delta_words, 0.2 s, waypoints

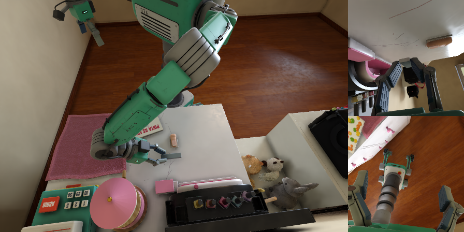R -332 354 632, 0 100 0, -72 0 70, 116. L -41 575 219, 74 67 8, -11 0 99, 20. Base. Camera 637, 0 82 57, 100 0 0

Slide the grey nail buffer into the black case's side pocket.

R right 0 tipaway 0 L right 15 up 4 near 2 tipleft 3 close 5 B500500500
